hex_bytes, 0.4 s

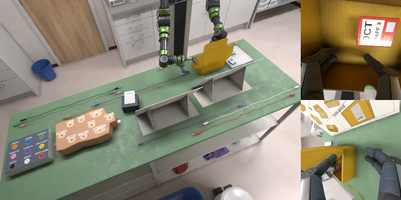R 233 979 1001, 78 62 -9, -61 71 -36, 69, tips 0 -44 145, 12 42 146, -12 42 147. L 406 1058 1159, 3 100 -7, -94 1 -35, 65, tips 0 41 146, 12 -41 147, -12 -42 146. Base. Camera 1078, -8 81 59, 100 9 0

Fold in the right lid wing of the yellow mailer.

72575783373A8B57BE6FB8007F580E80080080080080080080080080080080080077B80080E802800800800800810808800800800
